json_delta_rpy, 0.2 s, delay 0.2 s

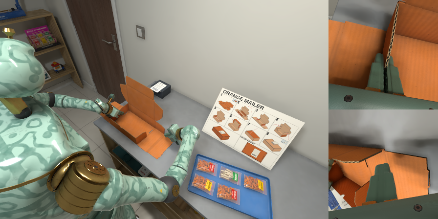R 531 -160 863, 1 72 -70, -1 -70 -72, 0. L 486 201 851, 65 -1 -76, -1 -100 0, 3. Base. Camera 62 -488 1657, 56 43 -71, 62 -78 2

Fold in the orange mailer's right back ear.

{"right": {"position": {"x": -0.8, "y": 25.3, "z": -1.5}, "rotation": {"roll": 0.2, "pitch": 0.1, "yaw": -0.1}}, "left": {"grip": 0.00}}
